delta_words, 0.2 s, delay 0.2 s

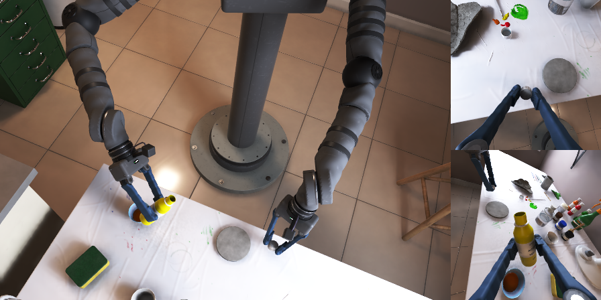R -122 955 338, 48 57 -67, -40 -53 -75, 36. L 201 1043 279, -27 91 -30, -76 -1 65, 25. Camera 1837, 5 88 48, 100 -6 0

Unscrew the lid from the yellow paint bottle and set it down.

R left 91 down 45 away 8 tipnear 3 cw 1 tipleft 10 close 10 L right 1 down 25 tipnear 1 open 27
